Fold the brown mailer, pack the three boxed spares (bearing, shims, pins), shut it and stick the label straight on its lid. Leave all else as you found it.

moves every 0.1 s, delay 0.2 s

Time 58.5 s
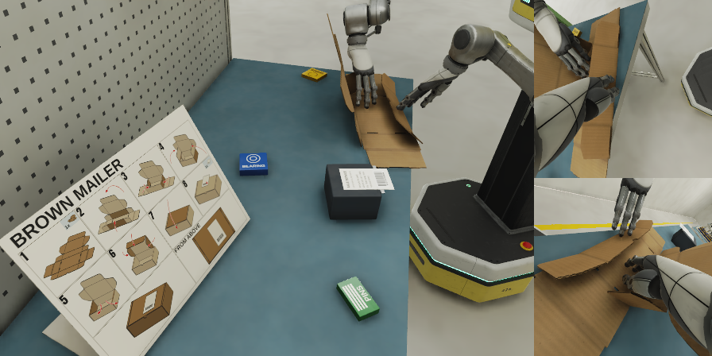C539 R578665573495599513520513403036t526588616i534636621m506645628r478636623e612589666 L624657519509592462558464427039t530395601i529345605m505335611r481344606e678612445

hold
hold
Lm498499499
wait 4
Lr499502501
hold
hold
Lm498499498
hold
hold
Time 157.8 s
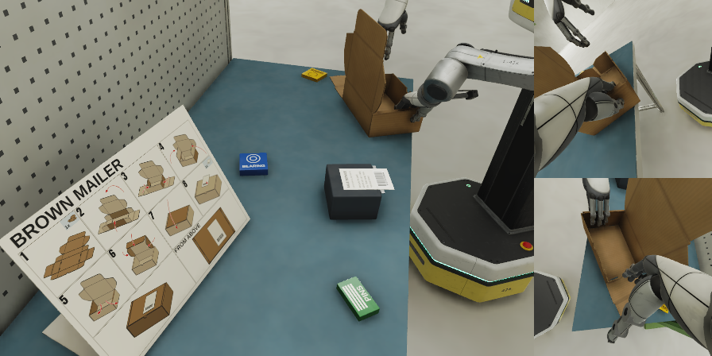C539 R604628584528591529436540435103t509490633i525613635m506613636r488614631e612564675 L604660503500600501512501401003t526415618i530394632m506396641r482398634e676587433

R510504453m500500499r500496500
R509505454t500507502i500497501m500499500r500495500
R508509459500500500500t500499500i500499500r500497501
R507515466t500500499i500496500m500495500r500496501
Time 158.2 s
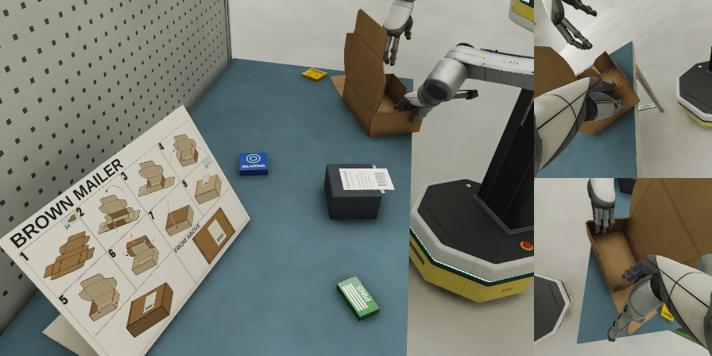C539 R607630572529591529436541435101t509493634i525609636m506611635r488610631e607567664 L604660503500600501512501401003t526415618i530394632m506396641r482398634e676587433

R504525476501500499500t500499499m500495500r500496500
R501535486502500498500t501503500i500497500m500495500r500496500
R498541494502500497500t501504500i500497500m500495500r500496500e501524486
R497542497502500497500t501506500i500497500m500495500r500495500
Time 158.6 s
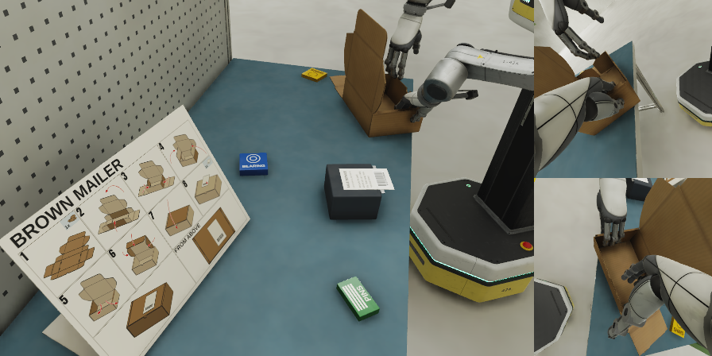C539 R610636558530591530436542435095t509495634i525605636m506607635r488605632e602574649 L604660503500600501512501401003t526415618i530394632m506396641r482398634e676587433

R496537498503500497500t501503500i500497500m500495500
R497532497504500497500t501504500i500497500m500495500r500495500
R497527497504500496500t501504500i500497500m500495500r500496500
R497523497504500496500t501505500i500496500m500495500r500495500
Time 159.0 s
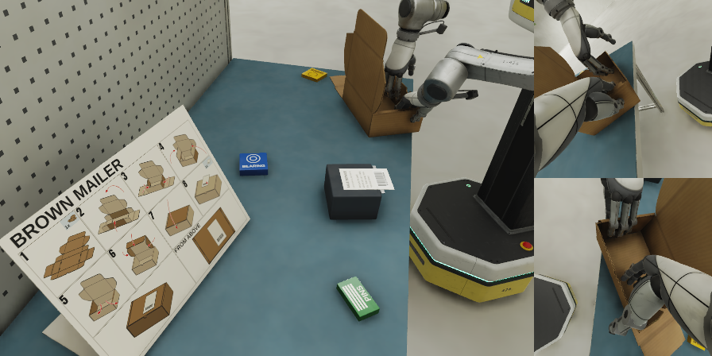C539 R609653556534588534439548437085t510500634i524601636m506601635r489599631e603583643 L604660503500600500512501401003t526415618i530394632m506396641r482398634e676587433

R496514497504500496500t501504500m500495500r500496500
R499510499504500496500t501504500i501499500m500495500r500496500
R501509502t501504500i501499500m501496500r500496500
R501509503t501504500i501499500m501497500r500495500
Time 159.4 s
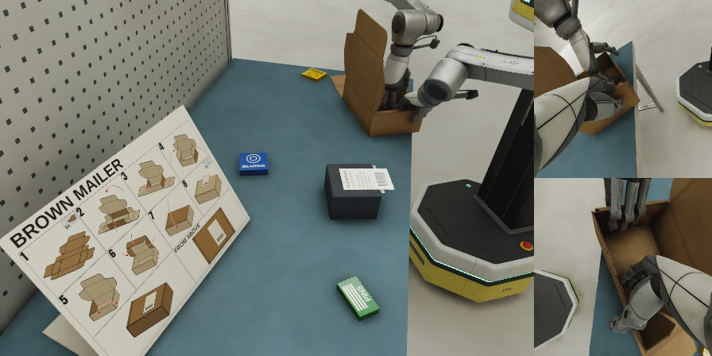C539 R607660554538584538441554440070t511505634i524591636m506593635r489594631e603586638 L604660503500600500512500401003t526415618i530394632m506396641r482398634e676587433

R502509503t501504500i501499500m500497501r500496500
R502509503t501505500i500499500m500497501r500496500
R502508502t500507500i500497500m500500501r500494500
R501508502t501519498i500492499m500499500r500494500
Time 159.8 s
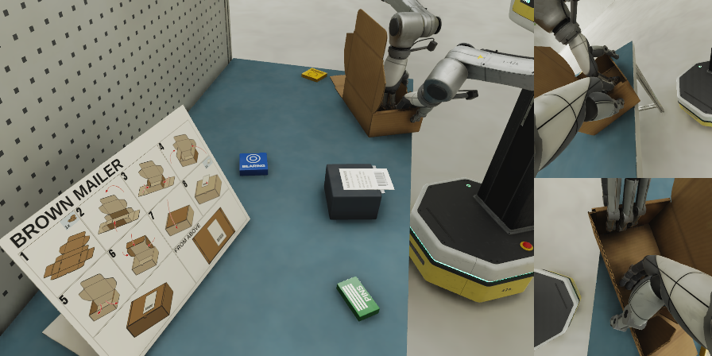C539 R606661553539584539442555440059t512509634i524584635m506586634r489589631e603587636 L604660503500600501512501401003t526415618i530394632m506396641r482398634e676587433

R501508502t502530496i499487499m500497500
R501507502t502528495i499488498m500498500
R501507502t502525494i499485497m500492500r500498500
R499507501t501519495i500490498m500492500r500495500
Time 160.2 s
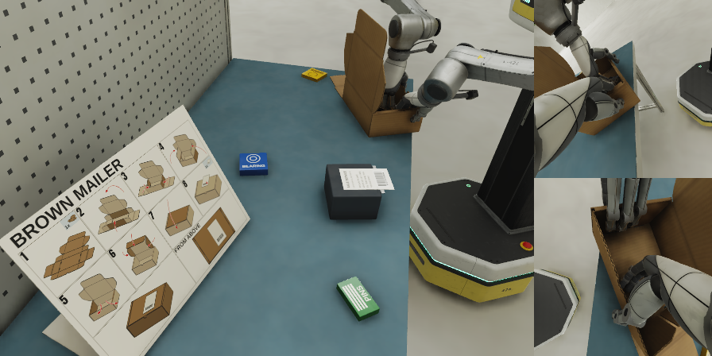C539 R605662552538584539442555440037t514524633i524575634m506580633r489582631e603587635 L604660503500600500512501401003t526415618i530394632m506396641r482398634e676587433

R498507500t500513497i500493499r500492500 L500503499
R498507500t499509499i500495500r500491500 L501500499
Rt499505500i501497500m500501501 L501500499
R500506501t499503500i501500500m500503501
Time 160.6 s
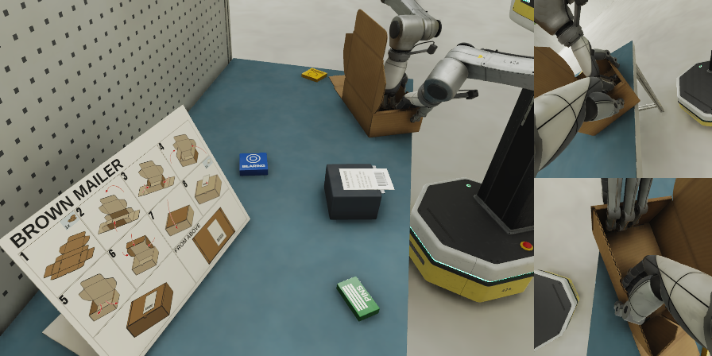C539 R605663552537584539440554440019t516534631i523567633m506571633r489577631e603588635 L604660503500600500512500401004t526415618i529394632m506396641r482398634e676587433

Rt499500501i501503501m500505502
Rt499499501i501504501m500506502
Rt499498501i501505502
R500505502502500496500t499499501m501507503
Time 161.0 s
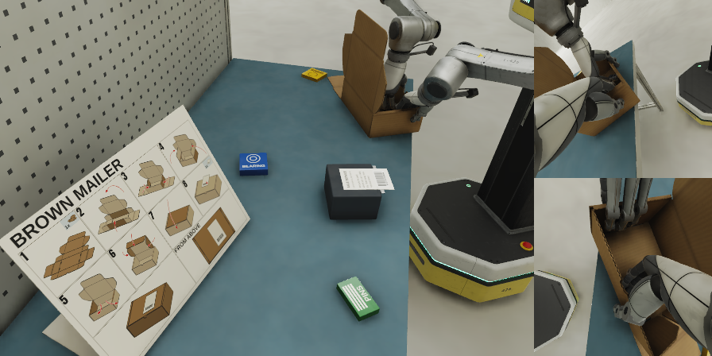C539 R605664552537584539440554440023t515528632i524567633m506569632r489571631e603588635 L604659503500600499513499401004t526415618i529394632m505396641r482399634e676587433

Rt499500500i500503501m501508503
Rt500501500i500504501
R501505502t500502500
hold
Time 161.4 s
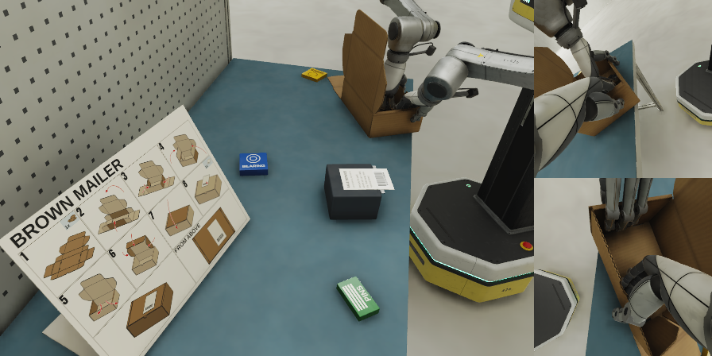C539 R605664551538584540441555441031t514521634i524569634m506568633r489571631e603588634 L604659503500600499513499401004t526415618i529394632m505396641r482399634e676587433

Rt500504500
Rt500505500i501503501
hold
hold
hold
hold
Rt500504500
Ri500504501
hold
hold
Rt500503500
Lr501507501
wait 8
Li500509501
hold
hold
hold
Li499509501
hold
hold
hold
hold
hold
L501505499498498500500
L502510500499496500500
L502514500499495500500
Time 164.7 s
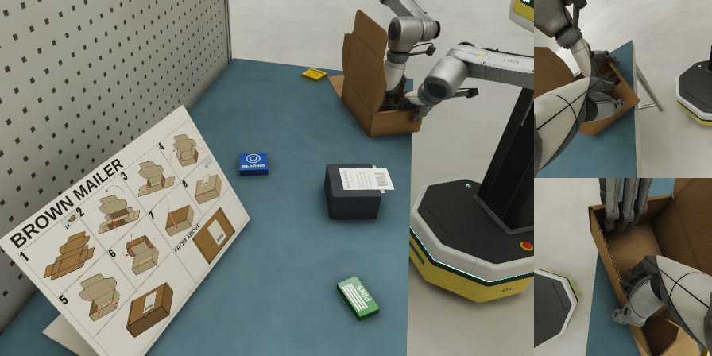C539 R604664551538583540441555441032t513520634i524569634m506568633r489571631e603588634 L604659503500600499513499401004t526415618i529395632m505396641r482399635e676587433

L502517501498495499500r501508500
L501520501
L501522501
L501521501
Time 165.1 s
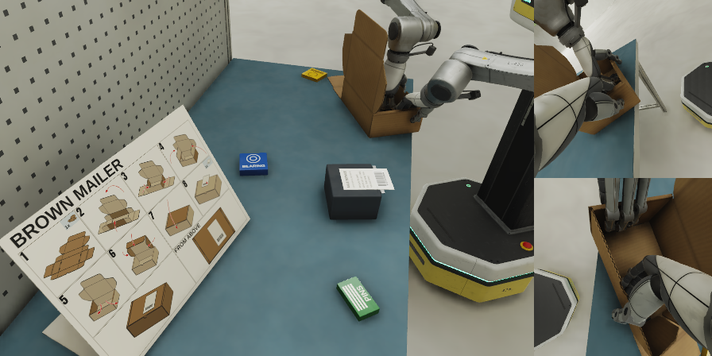C539 R605664551538583540441555441032t514520634i524569634m506569633r489571631e603588634 L605660504499600502518502402003t525416618i529396632m506397641r482398634e677588432

Lt503489491
Lr501507501
hold
Lt503489491
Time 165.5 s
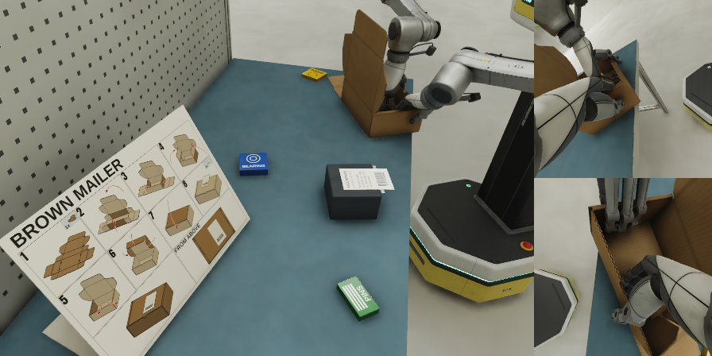C539 R605664551538583540441555441032t514520634i524569634m506569633r489571631e603588634 L605661504498600503518504402003t525417619i529396632m506398641r482399634e678589433

hold
Lt503489491
hold
R501505502 L501518500t502493494m500506501
L501513499t502493495i500503501m500500501r500502501
L501506498t501496497i500502501m500496500r500501500
L502501496t501497498i501493499m500484498r499489499
L502496496i501499500m500491499r500497500
L501493496t501496498i502492499m500484496r499489498
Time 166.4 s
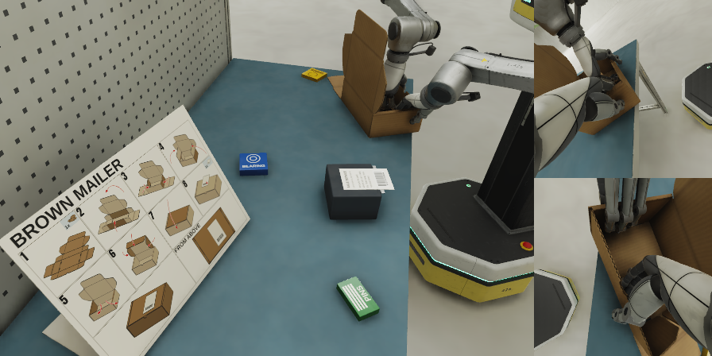C539 R605664551538583540441555441032t514520634i524569634m506569633r489571631e603588634 L605661504499600502518502402005t525417620i529395632m506396641r482398634e678589433

L501492496i501496500m500493498r499495498
L501493497t501496498i502488497m500486496r498485495
L501496498t501496497i502486495m500489497r497484494
Lt500498498i502488495m500491497r498486495
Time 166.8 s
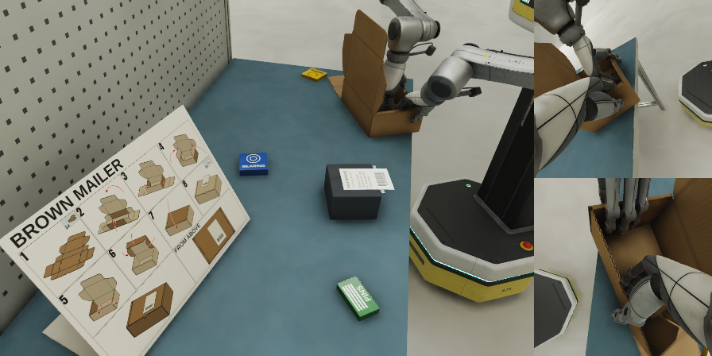C539 R604664551538583540441555441033t513520634i524569634m506568633r489571631e603588634 L605659502500600498519498402016t526415618i531385630m506379638r481386632e678586432

Li501493497r500498499
Li501500500r501504502
Li499505502r501505502
Lr500504502
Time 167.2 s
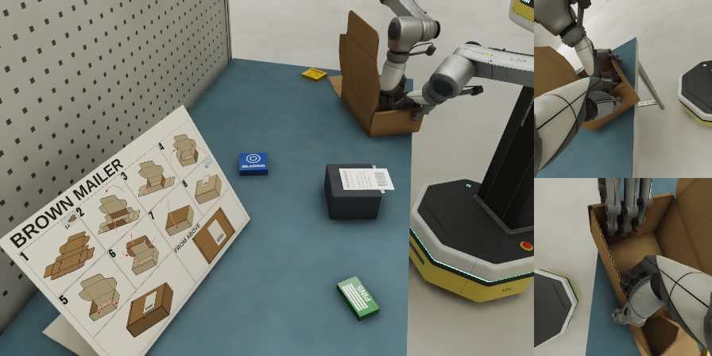C539 R604664551538583540441555441033t513520634i524569634m506568633r489571631e603588634 L605658501500600498519498402027t526412616i533370625m506367634r479370626e678586431

Li499504502
Li499504501r500503501
Lr501503501
Li499503501r501503501
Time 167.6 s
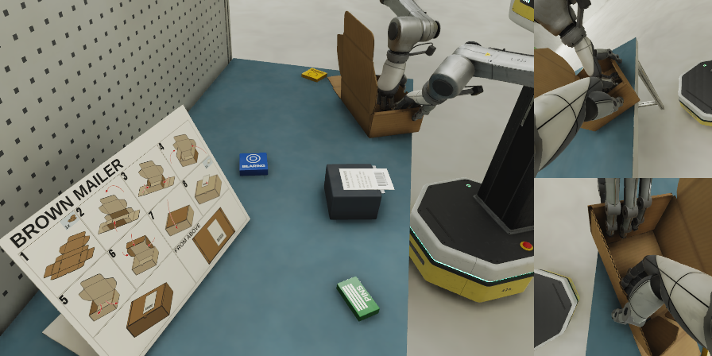C539 R604664551538583540441555441033t513520634i524569634m506568633r489571631e603588634 L605658501500600498519498402025t526412616i533374626m506368634r479374628e678586431

Li500503501
hold
R502504503i501505501r500501500 L500502502
R503503504t501504500i501506501r500504500 L500505503i500502502
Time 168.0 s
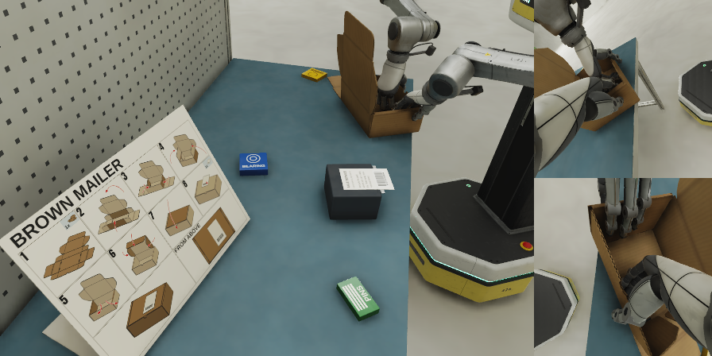C539 R604664551538583540441555441033t513520634i524569634m506568633r489571631e603588634 L605658501501600498519498402024t526412616i532376627m506368634r479376629e678586431

R503501504t500501500i501511501m501512503r500509500 L500507503
R504501504i501512501m501512502r500510500 L500506503i499504502m500502501r500503501
R504501504t500499500i501513501m501513502 L501504503
Rt500499500i501513501m501514502 L501503502i499500500m500503501r500502501
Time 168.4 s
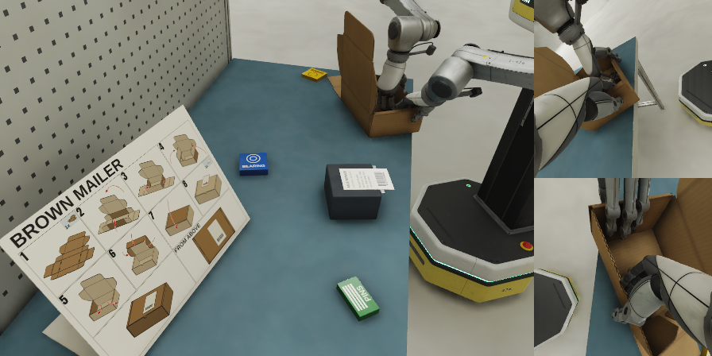C539 R605663552539583540441556441033t514521634i524571635m506571633r489575631e603588635 L605660502501600498519498402024t526412616i533376628m506368634r480377629e678587432

Ri501513501m501514502r500502500 Li500500499m500501500r500501501
Ri501513501m501514502 Li500501500m500502501
Ri501513502m501514503 L500501502i500501500
Ri501514502m501515503 L500500502t501497498i500502501m500503501r501503501
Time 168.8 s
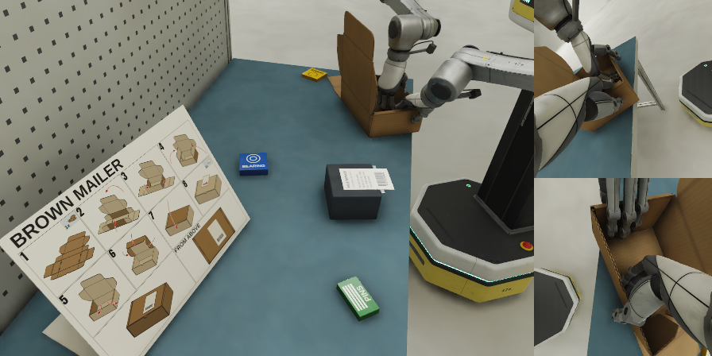C539 R605663552539583540442556441039t514520634i524576634m506576634r489582631e603587635 L605660502500600499519499402023t526413617i532376627m506371636r480378630e678587432

Ri501515502m501516503 L500499501t501495496i500503502m500504501r501505502
Lt501495495i500504502m500504501r501506502
Ri501516501m501517502 L500499501t501495496i500504502m500504502r501506502
Ri501517501 Lt501494495m500502501r500504501
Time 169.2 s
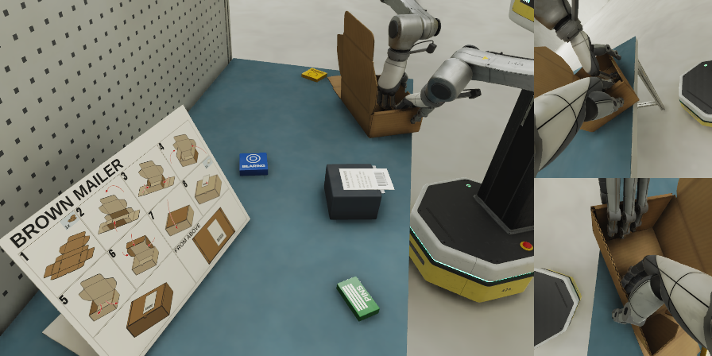C539 R606662553539583540442556441041t514520634i524577635m506577635r489582631e603587635 L605660502500600498519498402021t526413617i532378628m506373637r480379630e678587432

Ri502518501m502518502 Lt502493494i500503501m500502501
Ri502518501 L500499501t501494495r501503501
Ri502519501m502519503 Li499506502m500506501r501506502
Ri502520501 Lm500506501
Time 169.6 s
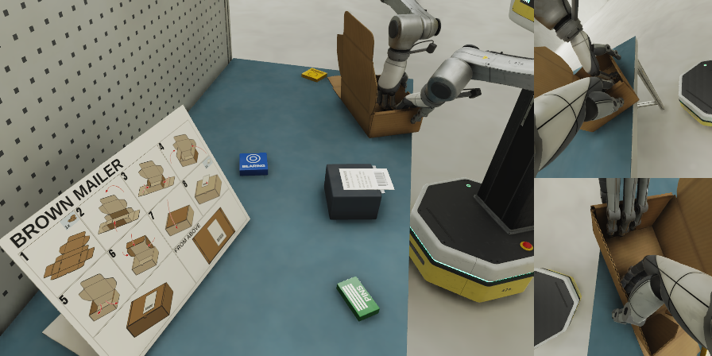C539 R606662553539583540442556441041t514520634i524578635m506578634r489582631e603587635 L605660502501600498519498402019t526414617i532380629m506377638r480382631e678587432

Rm502519503 Lm500506501
Ri502521501m502520503 Li499505501m500506501r501505501
Li499507502m500509502r502508502
Ri502522501m501521503 Li499509502m500510502r502509502
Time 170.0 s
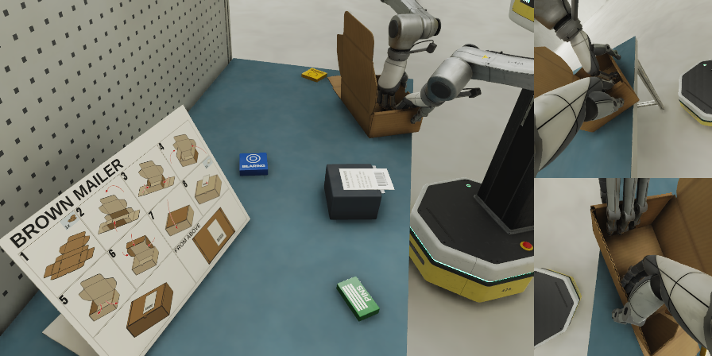C539 R606662553539583540442556441042t514520634i524578635m507579635r489582631e603587635 L605660503501600498519498402014t526414618i531384630m506382639r480385632e678587432

hold
Ri502523500 L500500500500499500500i499511502m500511501r501511502
Rm501521502 Lt502494495i499512502m500511501r501511501
Ri502524500 Li499512502m500511501r501511501
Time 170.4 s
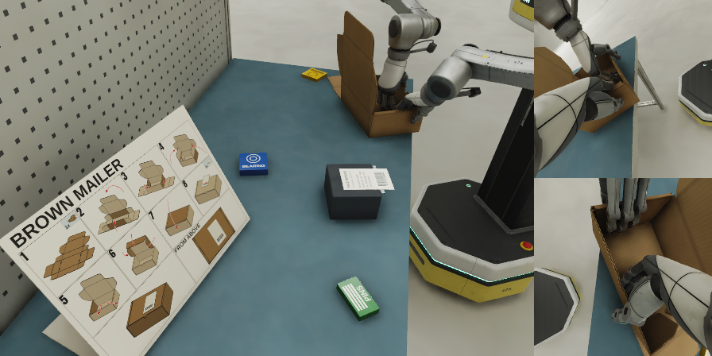C539 R606662553539583540442556441043t514520634i524579635m507580635r489582631e603587635 L605660503501600498519497402009t526415618i530390631m506390641r481391633e677587432

Ri503523500m501521502 Li499511502m500510500r502511501
Ri503523500 Li499511501m500510500r502511501
Ri503524500 Lr502511501
Lt502493494
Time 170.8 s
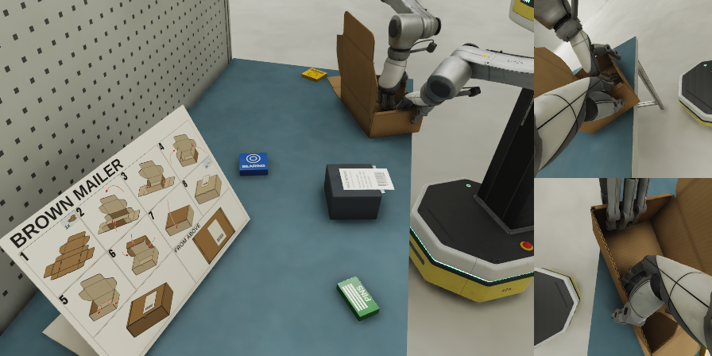C539 R606662553539583540442556441044t514520634i524580635m507581635r489582631e603587635 L605660503501600498519498402004t525417620i529396632m506396641r482398634e677587432

Li499509501
Ri503524500
Rm501520503 Lt502492493
Lt502491493
Ri503524500 Lt502491492
Lt502490492
Ri503525500
hold
Ri503525499
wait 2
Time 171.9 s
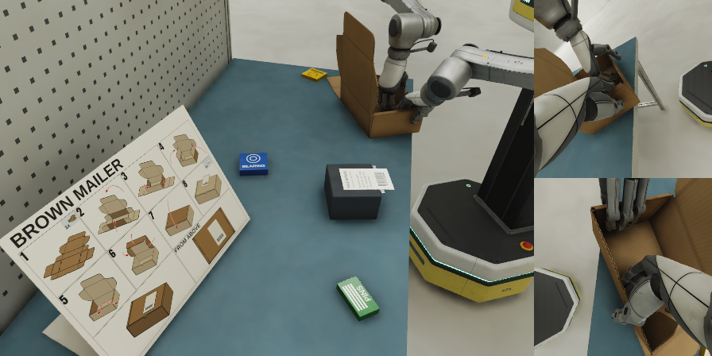C539 R606662553539583540442556441045t514520634i525581635m507582635r489582631e603587635 L605660503501600498519498402004t525418620i529397632m506397641r482399634e677587432

hold
Ri504525499m500519503
hold
hold
Rm500518502
Lm500507500
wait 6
L500505498
Ri504526499m500517502 L500510499
L500513499
L500516499i499509501m500509500
Ri504525499 L500518500498498499500
L500520500
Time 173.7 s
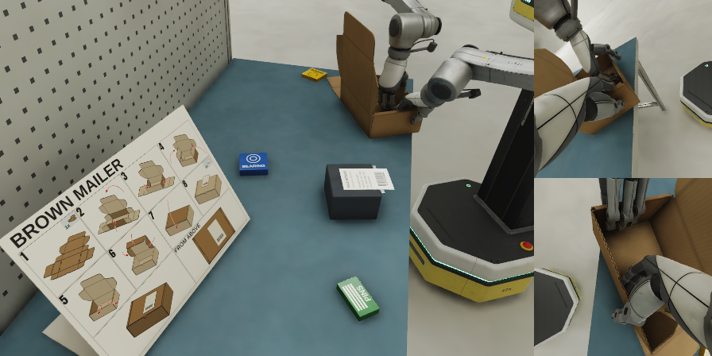C539 R606662553539583540442556441046t514520634i525582635m507583636r489582631e603587635 L605660503500600500519500402004t525417620i529397632m506398641r482399634e678588432

Rm500515502
Ri504524499
hold
hold
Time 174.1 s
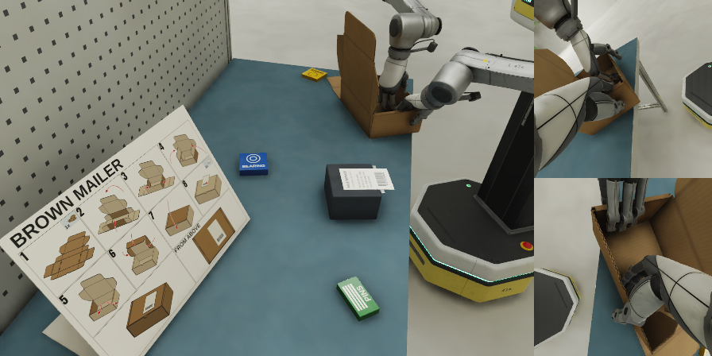C539 R606662553539583540442556441046t514520634i524582635m506583636r489582631e603587635 L605661504499600502519502402004t525419621i529398632m506399641r482400634e678590433

Rm500514502
Ri505524499
Lt503489492
hold
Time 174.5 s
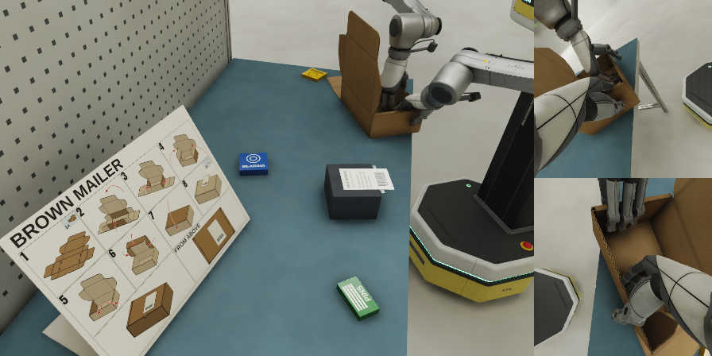C539 R606662553539583540442556441046t514520634i524582635m506583636r489582631e603587635 L605661504499600502519502402004t525419621i529398632m506400641r482401634e678590433

Lt502490492
Rm500513503 Lt502491493
hold
Lt502490492
Rm500513502
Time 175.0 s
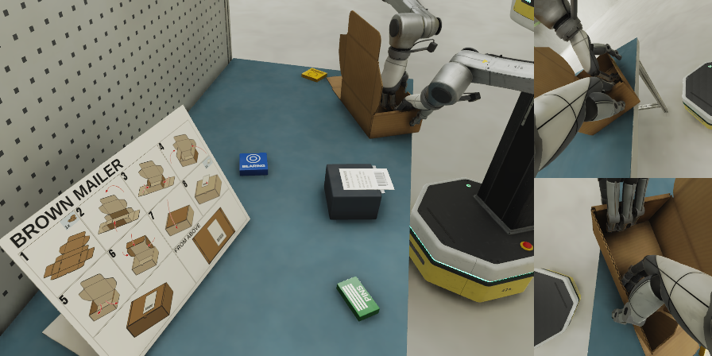C539 R606662553539583540442556441046t514520634i525582635m506582636r489582631e603587635 L605662504499600502519502402004t525420622i529399632m506400641r483401634e678590433

Ri504523500 Lt503489492
Rm500512502 Lt503488491
hold
Lt502490492
hold
Rm501512502
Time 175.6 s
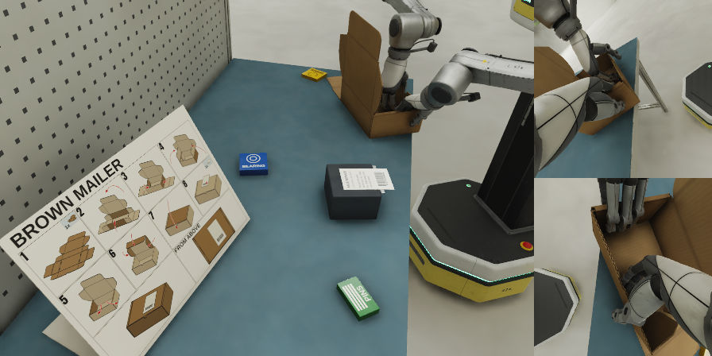C539 R606662552539583540442556441045t514520634i525582635m506582636r489582631e603587635 L605662504499600502519502402004t524420622i529399632m506400641r483401634e678590433

Lt503489491m500506500
Ri504523500m501511502 Lt503488491
Lt503488490
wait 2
L499500500500500500500t503487490
Rm500510501 Lt503487489
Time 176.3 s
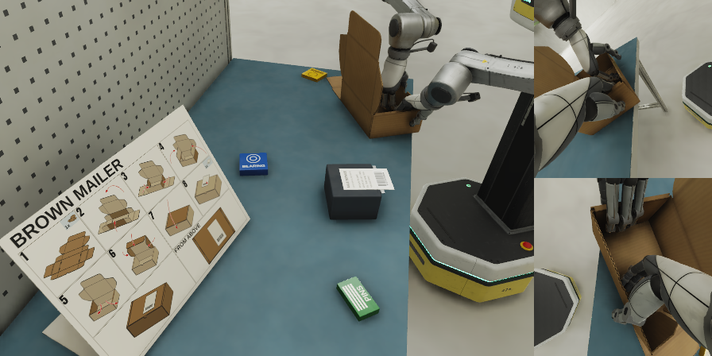C539 R606662552539583540442556441045t514520634i525581636m507582636r489582631e603587635 L605662504499600501519502402004t525420621i529399632m506400641r483401634e678590433

Lt503487489
Lt503487490i499511501m500511500r501510500
Lt503486489
Ri503525499 L500499500500500500500
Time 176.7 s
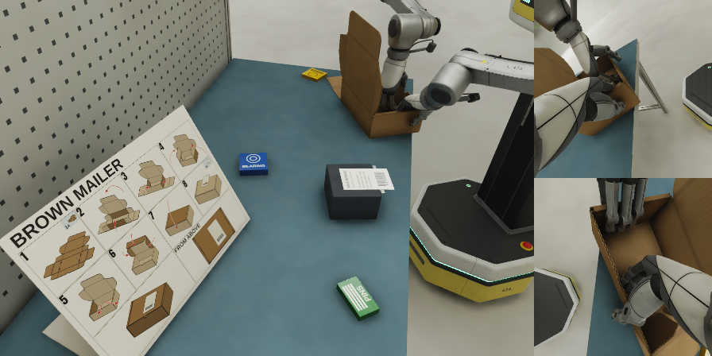C539 R605662552539583540442556441044t514520634i525580636m507581635r489582631e603587635 L605662504499600503518503402004t524421622i529400632m506401641r483402635e678590432

Lt503486490m500510499
hold
Lt503487490
L500499500500500500500t503489492
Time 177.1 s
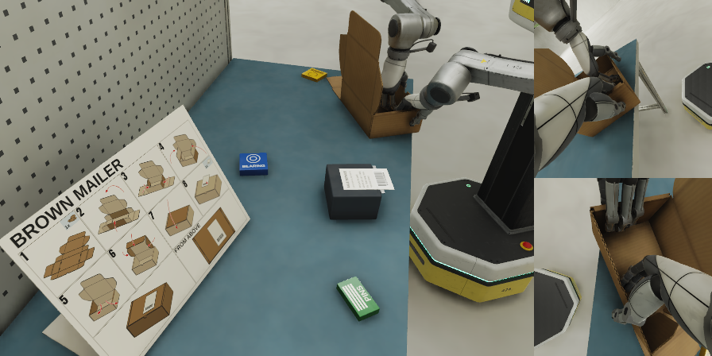C539 R605662552539583540442556441044t514520634i525580635m506582635r489582631e603587635 L605661504499600502518503402003t524422623i529401633m506403641r483404635e678590433

Ri502525499
hold
Ri502526499
hold
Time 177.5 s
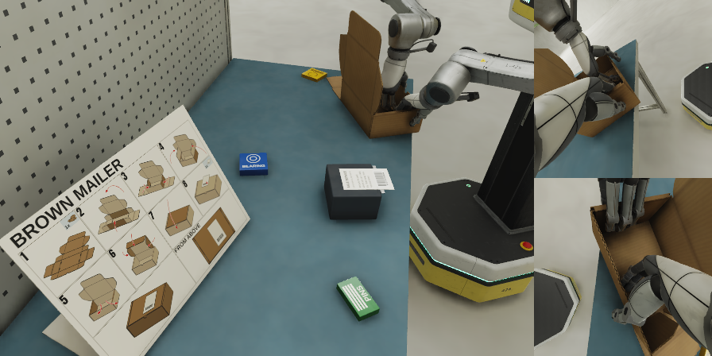C539 R605662552539583540442556441045t514520634i525581635m506582635r489582631e603587635 L605661504499600502517502402003t524422623i529401633m506403641r483404635e678589433

Rm501510503 Lt502493495i499507500m500507500r501506500
Li501499500m500496500r500497500
Rm501509503 Li502488498m500483498r499486498
Li503485497m501480497r498484497
Lt502492495i502487497m501480497r498485497
L500499502t502492494i502491498m500490498r499493498
Ri503526499 Lt502492494i501496499
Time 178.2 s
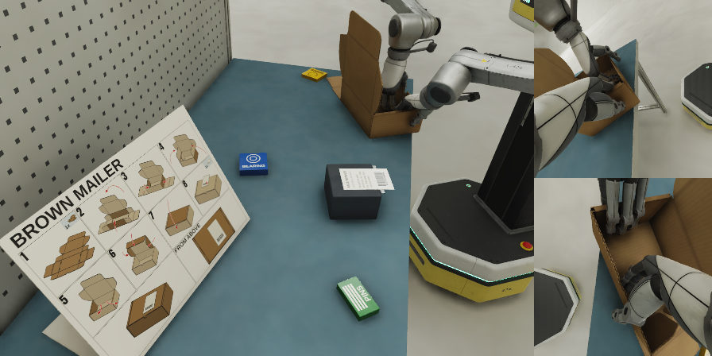C539 R605662552539583540442556441045t514520634i525581635m506581635r489582631e603587635 L605661504499600502518502402015t524421622i530391631m506388640r482392633e678589433

Lt502490492i500500501
Lt503489492i499503501
Ri503527499m502510502 Lt503489491
Lt503487490
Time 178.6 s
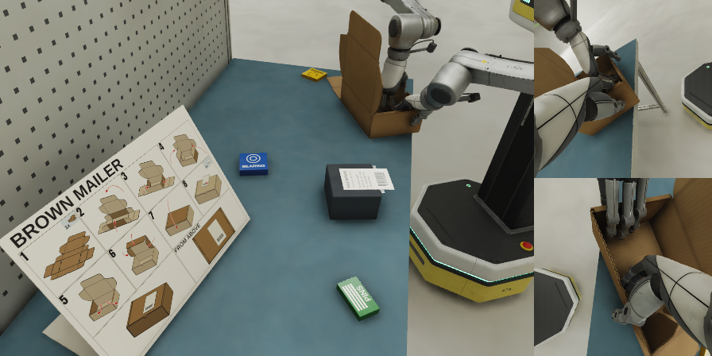C539 R605662552539583540442556441045t514520634i525581635m506581635r489582631e603587635 L605662503499600502518502402022t525419621i532383630m506378638r481385631e678589432

Lt503486489
Lt504485488i500501500
R502505502t500498500i502529499m502512502r500502500
R502502502m502513502 Li500502501
R502497502t500497500i502530498m502514502r500502500 Lt503486488
R501492502t500497500i503531497m501514501r500503500 Lt504485487
